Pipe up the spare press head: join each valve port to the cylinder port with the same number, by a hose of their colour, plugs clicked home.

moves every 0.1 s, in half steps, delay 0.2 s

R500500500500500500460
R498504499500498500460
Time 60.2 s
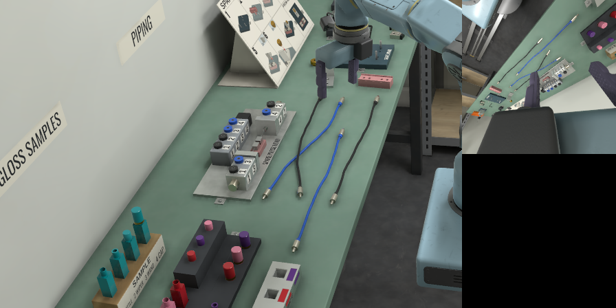C533 R534689593492600502421495439072e579645522

R494512498499496502460
R490522497500490506460
R486530498499484510468
R484534497499478512500
R482536497497472516500
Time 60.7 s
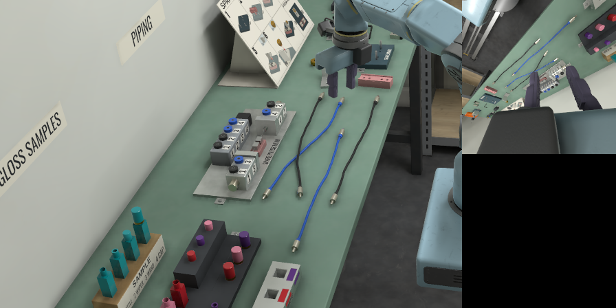C533 R532693592489599501424493435032e579645522

R481538494499468518500
R482538497499468518500
R480540496497466518500
R480538496497468518500
R480538496499468518500
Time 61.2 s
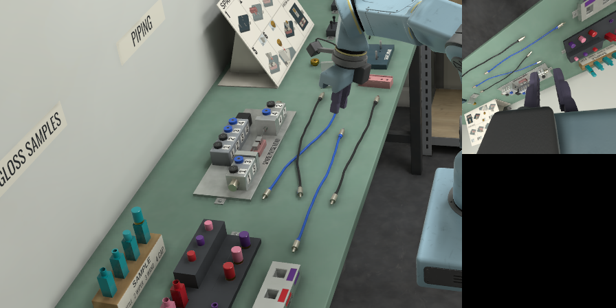C533 R527703592475597494447482417021e581643525

R481540494499468518500
R483540495497468518500
R481540494497468518500
R481542494499468518500
R481542494499468518500
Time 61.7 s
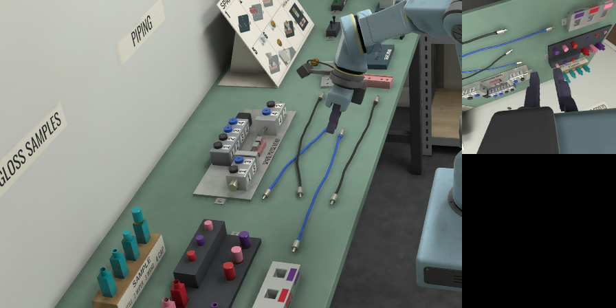C533 R521714590463591482479473406021e582635537

R483538495497468516500
R485532496498472514500e482480576
R485532496500474515500e465496548
R485532494499474516500e446510522
R485534496497474516500e427522506
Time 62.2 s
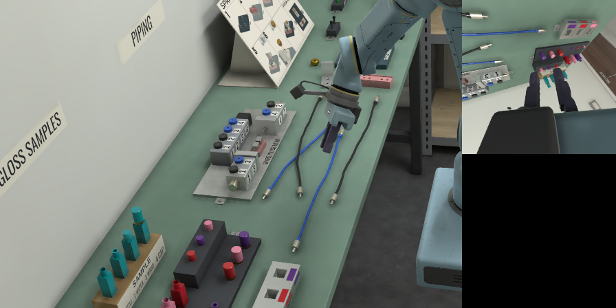C533 R516725589456584469511471405021e579627559

R483536495497472516500e413532498
R481540494497468516500e406538500
R480542496499468516500
R480544496499466518500
R480544496497466518500
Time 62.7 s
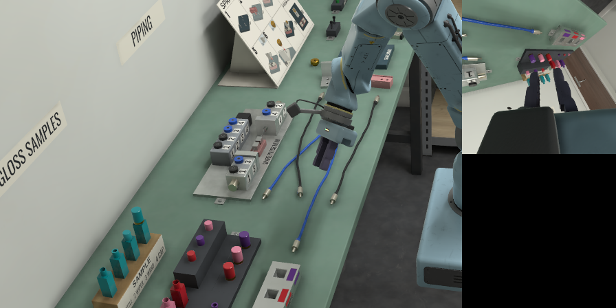C533 R511736588454577456540473412021e559633561

R478544496497466518500e421548527
R480544496499466518500e419558514
R480544496499466518500e421566506
R480544498499468518500e427568506
R482544497497468518500e433568508
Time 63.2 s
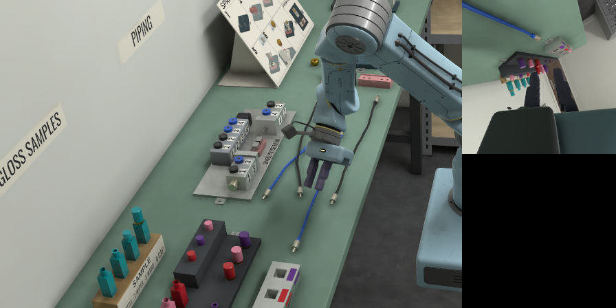C533 R506748587458569440569482430021e537646568

R483542495497466518500e440568507
R483542493499466518500e448568501
R486538490499470516500e459558498
R490534485498476514500e469550493
R492528485499482510500e478540489
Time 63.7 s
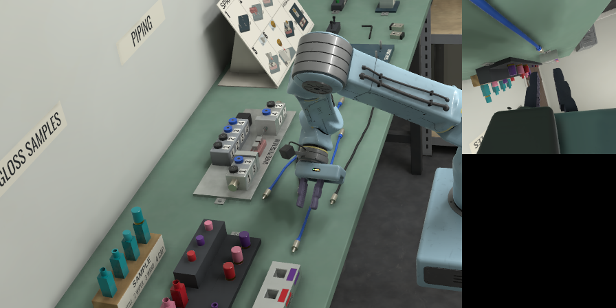C533 R501760586468561428589494455021e520665569

R496522486500488506500e486530485
R496512491e491520487
hold
hold
R500500500
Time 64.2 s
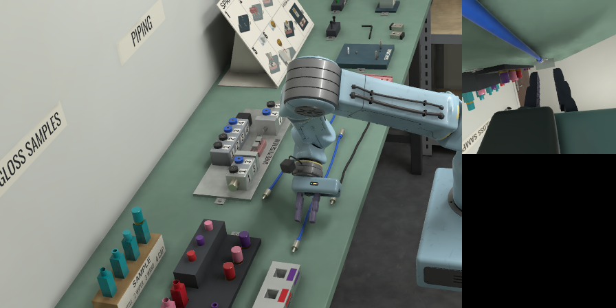C533 R499766582473559424594500467021e514675567

R496506493
R492514485e493524473
R486522475500502500500e490540455
R482526468e493540454
R486524471
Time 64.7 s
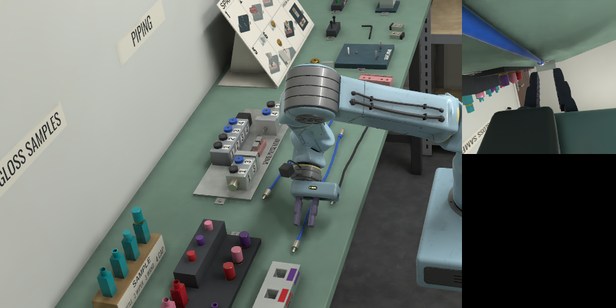C533 R498768580473559424594500466021e513677564

R492518479
R496508491
R499502498
hold
hold
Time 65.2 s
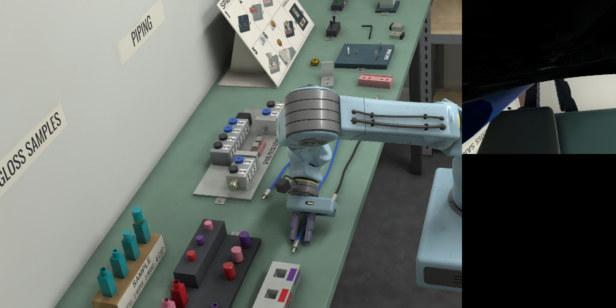C533 R495773575472559424594500466021e512684556

R500500500500500500479
hold
hold
hold
hold
hold
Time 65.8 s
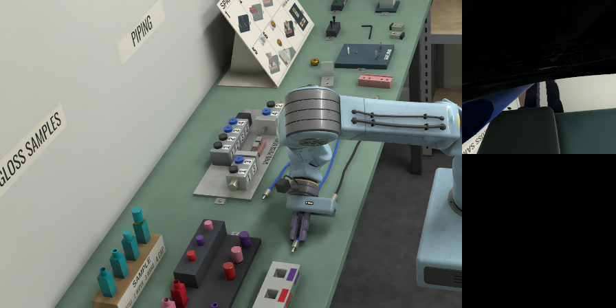C533 R495773575472559424594500466009e512684556

hold
hold
R500496500502500501500
R500488500504498501500
R499478504507494504500
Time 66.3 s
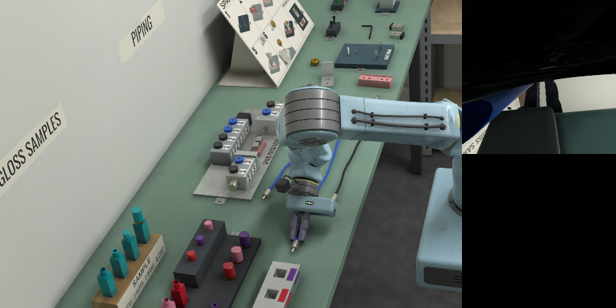C533 R495773575472559424594500466008e512684556

R497470510513490506500
R493466525518486509500
R488464542524482511500
R485466560528478512500
R479468571528478512500
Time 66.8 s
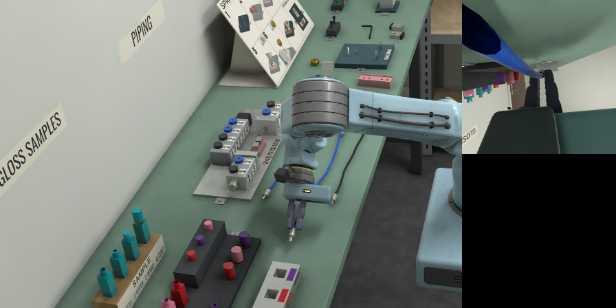C533 R494765579475566429596509475008e515678553

R478472577528480512500
R477472579527478514500
R477472579527478514500
R477476579527480514500
R478478577530480513500
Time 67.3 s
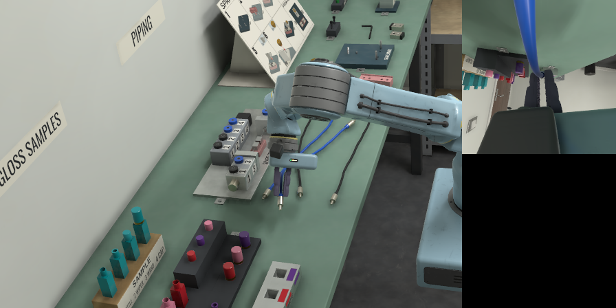C533 R489757599480580444597524500008e517673559

R478480575530480513500
R478482575527478514500
R478482575527478514500
R478482575528480512500
R479482573528480512500
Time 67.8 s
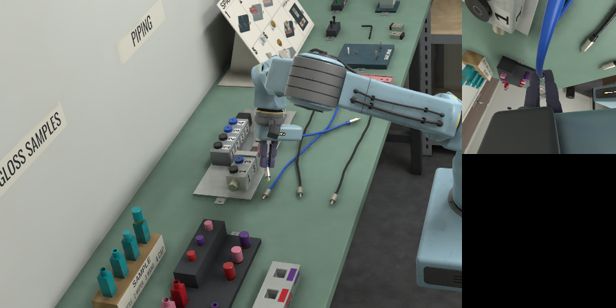C533 R483751620479590462590533527008e515672566

R480484575527480514500
R480484575527480514500
R478484575530480513500
R478486577530478513500
R479488577527478514500
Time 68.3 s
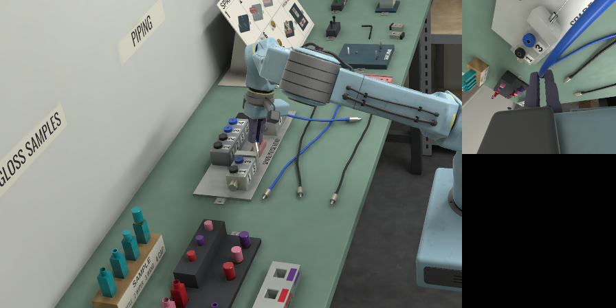C533 R477746640474595481578532553008e513673574

R479488579527480514500
R477488579529480515500
R477488579529480515500
R478490581527480514500
R478494581528480512500
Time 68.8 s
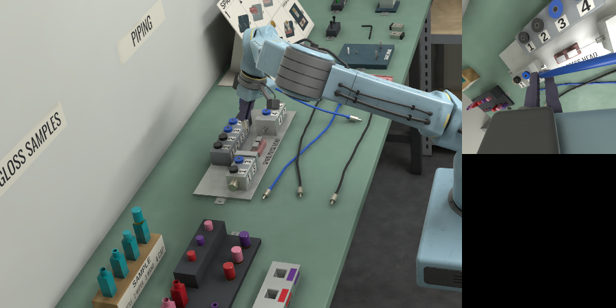C533 R471743662464593500561524575008e512676584

R478498577528480512500
R479500571529478515500
R481508557527480514500e488532526
R485518537522484511500e482544511
R486522519517488507500e483540501
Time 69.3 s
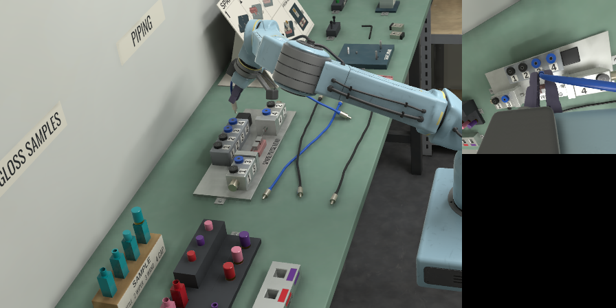C533 R466742682451586514542509590008e510680596

R491518508511494505500e490524499
R495512503505496504500e494514498
Re498506499
hold
hold
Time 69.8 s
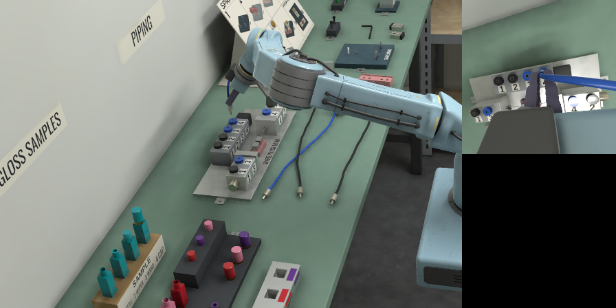C533 R463746686445581519534500594008e507688598

R501512498502500501500
R502522494504500501500
R502520494
R502514499
R501514502
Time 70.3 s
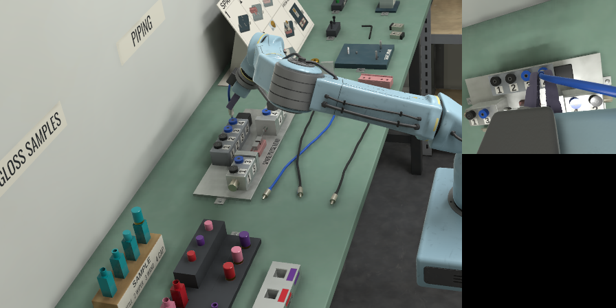C533 R463749686445581520533499594008e506690597

R500516500
R500518500501500498500
R500524500499502496500
R500530500497502495500
R500534500497500495500
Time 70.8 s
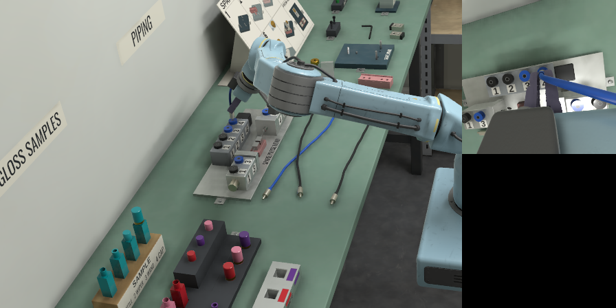C533 R463752686444580521533498594008e506692596

R500540500495500494500
R500546500
R498546499
R498540499
R498528499
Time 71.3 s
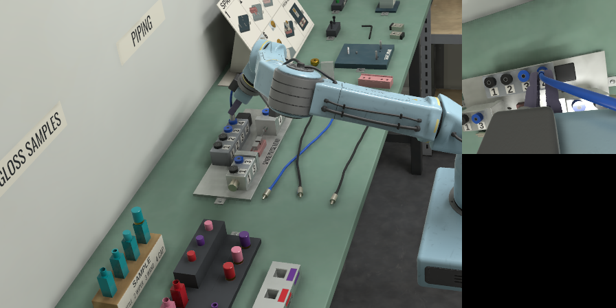C533 R464753686444580521534499594008e505693596

R498516499497500495500
R498508499499500498500
R498500499
R500498500
R500498500500500500500
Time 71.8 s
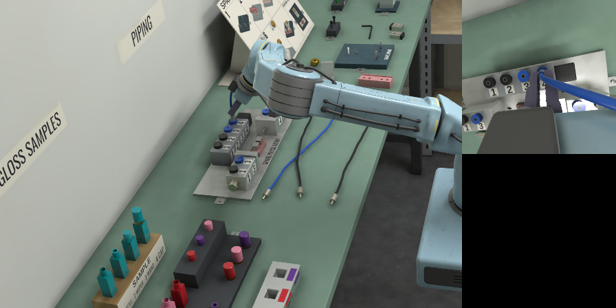C533 R464753686445581521534499594008e505693596

hold
hold
R500498500500500500512
hold
hold
hold
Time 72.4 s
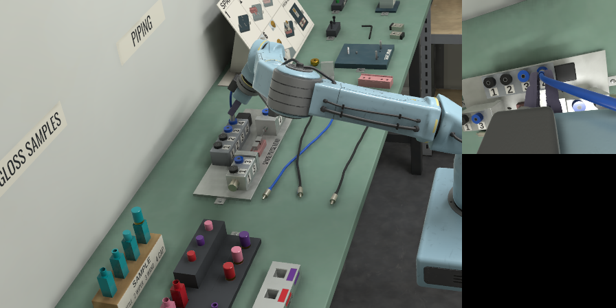C533 R463753686446581521534499594011e505693596

R502496499
R507488496499500498500
R518480489498500493500
R533472480495502488500
R548468470491502481500
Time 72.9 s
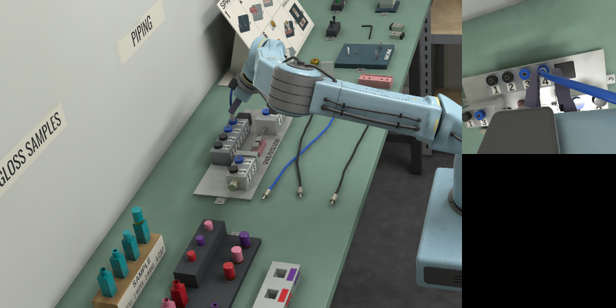C533 R465751685447582520534499594020e506691596

R566472461487502473500
R576482453486502469500
R579490452485504466500
R569502456483504466500
R557514460483504464500
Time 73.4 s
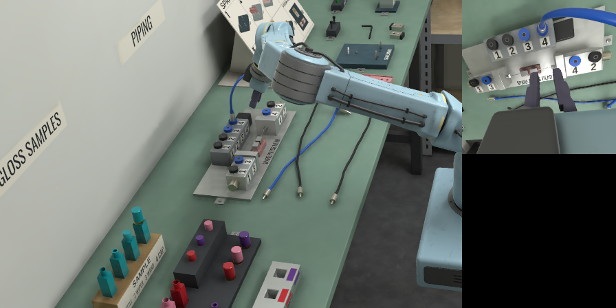C533 R481744675466593513537500593020e509681590

R543524467483504464500
R534532470483504464500
R529534473483504464500
R529532473483504464500
R531528474483504464500
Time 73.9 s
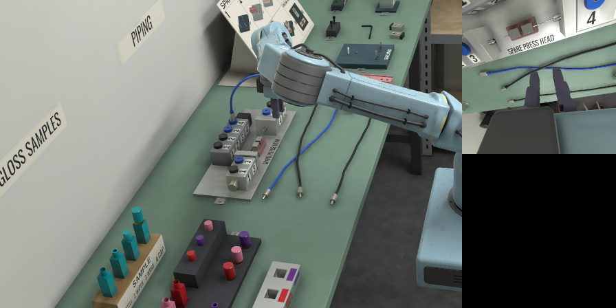C533 R494749666498600499541501591020e509680587

R538522471485504466500
R542518471486504469500
R543516473487502473500
R539516482491500481500
R531514488495500490500
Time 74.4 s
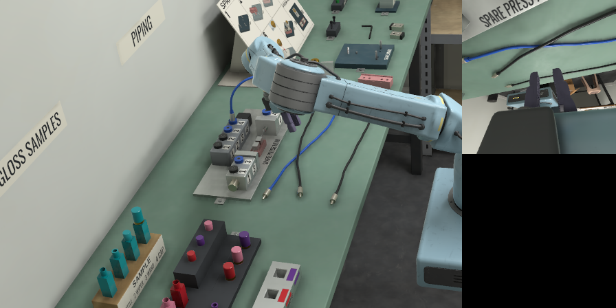C533 R504756658529595485546500589020e507686588

R517510490
hold
hold
hold
hold
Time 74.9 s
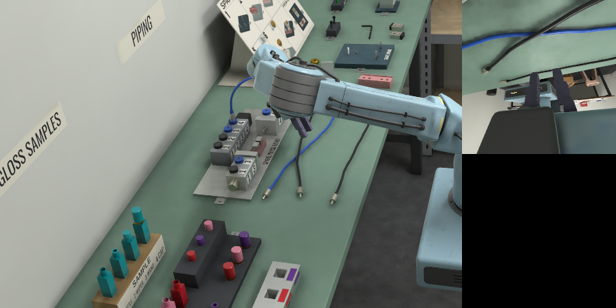C533 R510758655535592482546500589020e507687588

B500499500
B500493500
B500480500
R501500502 B500466500
B500455500
B499447500
B499443500
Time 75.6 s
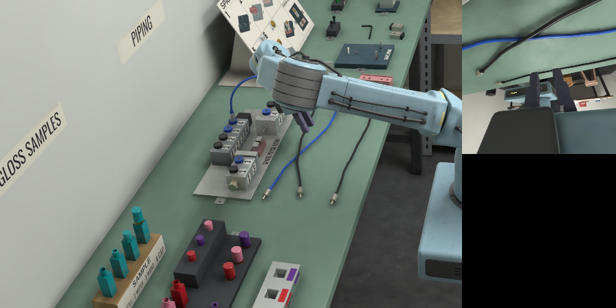C533 R512758663535592482546500589020e509687595

B500442500
B500445500
B500452500
R499500498501500498500 B500462500
B500475500
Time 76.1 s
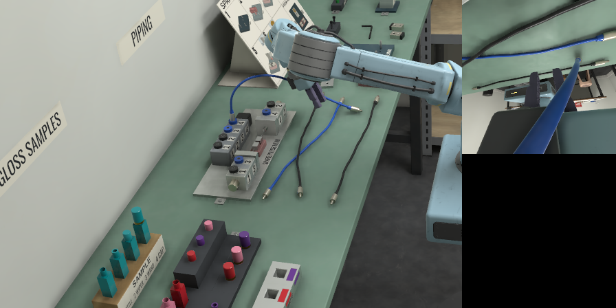C533 R523758692535592482546500589020e519687624

B500488500
R500500500
hold
hold
hold
